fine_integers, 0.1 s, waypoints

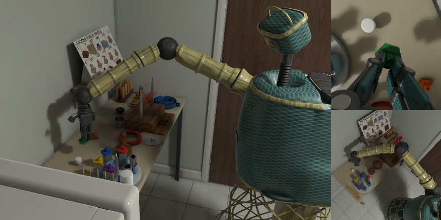R 941 -113 122, 3 0 -100, 49 -87 1, 15. Camera 427 1236 1005, 7 -89 -46, -100 -9 2
94119,-11267,12178,30332,7946,414,1539

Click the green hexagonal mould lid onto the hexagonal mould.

85133,-5286,17052,29761,10036,300,850
